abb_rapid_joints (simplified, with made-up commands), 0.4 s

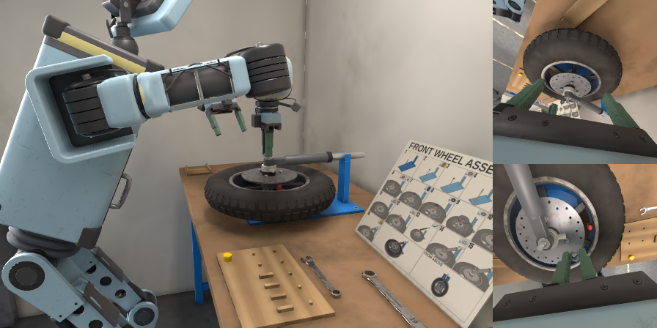R joints 126 12 -98 89 101 -84 -104, 488 0 221, 0 1 -100, 0 -100 -1, 18. L joints 111 71 -76 130 96 -68 -2, 427 218 259, 24 -44 -86, 88 48 0, 110. Torso joints 420. Base. Camera 158 -994 449, 25 94 -25, 97 -26 -2
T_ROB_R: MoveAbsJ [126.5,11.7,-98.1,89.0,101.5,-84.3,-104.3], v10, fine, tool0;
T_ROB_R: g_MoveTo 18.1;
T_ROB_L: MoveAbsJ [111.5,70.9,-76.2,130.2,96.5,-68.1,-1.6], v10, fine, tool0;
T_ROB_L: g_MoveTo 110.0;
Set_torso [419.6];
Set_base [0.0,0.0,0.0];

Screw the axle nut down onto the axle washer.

T_ROB_R: MoveAbsJ [127.9,0.9,-95.4,73.0,103.4,-88.4,-124.9], v200, fine, tool0;
T_ROB_R: g_MoveTo 0.2;
T_ROB_L: MoveAbsJ [111.7,70.8,-76.1,130.2,96.6,-68.3,-1.5], v10, fine, tool0;
Set_torso [418.6];
Set_base [-0.1,-0.1,0.0];
